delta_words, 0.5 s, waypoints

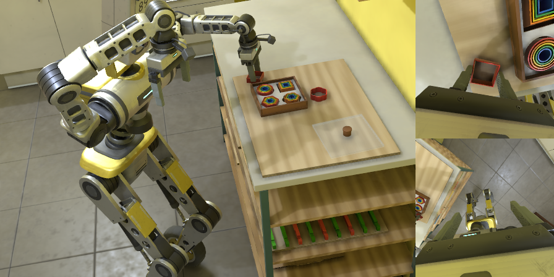R -182 831 1257, 0 100 0, -53 0 -85, 110. L 46 1209 1878, 12 99 -3, -33 1 -94, 53. Base. Camera 1247, -7 62 78, 99 11 0

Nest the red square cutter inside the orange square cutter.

L right 2 up 36 near 3 ccw 1 close 3
